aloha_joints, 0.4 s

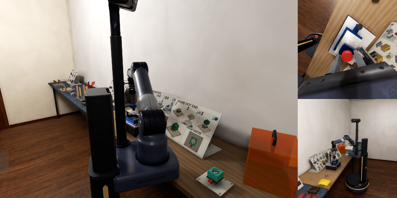R joints -85 62 32 0 86 105, 111 640 253, 0 0 -100, 34 94 0, 41. Torso joints 580. Base. Camera -170 -699 649, 28 92 -27, 95 -30 -1
[-1.492, 1.081, 0.567, -0.004, 1.493, 1.837, 0.37, 0.580, 0.000, 0.000, 0.000]

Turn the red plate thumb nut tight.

[-1.492, 1.079, 0.571, -0.004, 1.488, 0.948, 0.37, 0.580, 0.000, 0.000, 0.000]
